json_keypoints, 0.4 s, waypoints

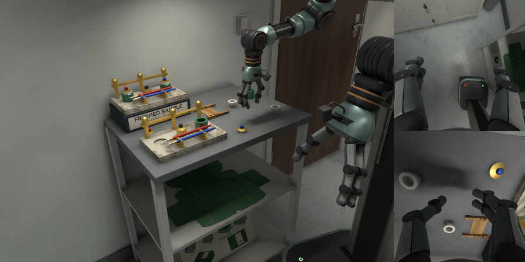R 282 -356 76, 1 0 -100, 92 39 1, 48, tips 0 -33 145, 12 32 146, -12 32 147. L 431 240 172, 42 0 -91, 0 -100 0, 126, tips 0 75 145, 12 -74 147, -12 -74 147. Base. Camera 782 636 534, -24 -85 -46, -95 30 -6
{"right": {"points": [280.1, -355.2, 196.0, 250.3, -369.1, 75.6, 313.1, -342.4, 76.3], "thumb": [0.0, -33.4, 145.5], "index": [11.5, 32.0, 146.4], "middle": [-11.5, 32.0, 146.7]}, "left": {"points": [380.2, 240.8, 280.6, 430.5, 167.3, 171.9, 430.6, 313.4, 171.5], "thumb": [0.0, 75.1, 145.4], "index": [11.5, -74.1, 146.5], "middle": [-11.5, -74.1, 146.5]}, "base": [0.0, 0.0, 0.000]}

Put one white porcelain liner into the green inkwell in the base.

{"right": {"points": [170.0, -372.1, 179.3, 141.0, -389.7, 59.2, 199.9, -354.4, 59.4], "thumb": [0.0, -33.6, 145.1], "index": [11.5, 32.4, 147.2], "middle": [-11.5, 32.0, 146.6]}, "left": {"points": [380.0, 240.6, 280.8, 430.3, 167.2, 172.1, 430.4, 313.3, 171.7]}, "base": [0.0, 0.1, 0.000]}
